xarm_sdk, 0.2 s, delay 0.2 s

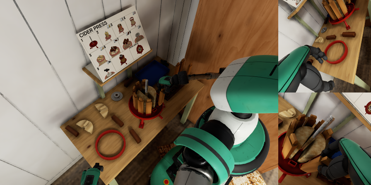R 416 -103 287, 1 -1 -100, 100 0 1, 13, tips 16 32 124, 24 60 125, 7 59 126, -10 43 56, -22 41 51. L 301 500 260, 8 -8 -99, -68 72 -11, 58, tips 15 -10 124, 24 -83 125, 6 -83 125, -10 -40 66, -21 -39 60. Base. Camera 38 474 1168, 43 -42 -80, -71 -71 -1
right.set_servo_cartesian([416.4, -102.9, 287.2, 179.5, 0.5, 90.2])
right.set_gripper_position(113)
right.move_thumb(15.7, 31.5, 124.3)
right.move_index(23.7, 59.6, 125.2)
right.move_middle(6.8, 59.0, 125.8)
right.move_ring(-10.1, 43.4, 55.6)
right.move_little(-21.8, 41.3, 50.9)
left.set_servo_cartesian([301.5, 499.6, 260.5, -173.4, 0.5, -136.5])
left.set_gripper_position(510)
left.move_thumb(14.8, -10.5, 124.3)
left.move_index(24.0, -83.4, 125.5)
left.move_middle(6.1, -82.8, 125.0)
left.move_ring(-9.9, -40.2, 65.9)
left.move_little(-21.1, -39.4, 59.5)
base.move(0.0, 0.0, 0.0)

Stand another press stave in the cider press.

right.set_servo_cartesian([416.9, -50.2, 284.2, 179.6, 0.4, 90.3])
right.set_gripper_position(1)
right.move_thumb(17.3, 48.4, 118.6)
right.move_index(22.7, 51.6, 122.6)
right.move_middle(5.3, 48.4, 120.8)
right.move_ring(-10.4, 42.8, 55.6)
right.move_little(-21.4, 41.3, 50.9)
left.set_servo_cartesian([301.6, 499.5, 260.7, -173.4, 0.4, -136.5])
left.set_gripper_position(512)
left.move_thumb(14.7, -10.6, 124.3)
left.move_index(24.0, -83.3, 125.5)
left.move_middle(6.1, -82.6, 125.0)
left.move_ring(-10.0, -39.9, 65.5)
left.move_little(-21.2, -39.3, 59.3)
base.move(0.0, 0.1, 0.0)
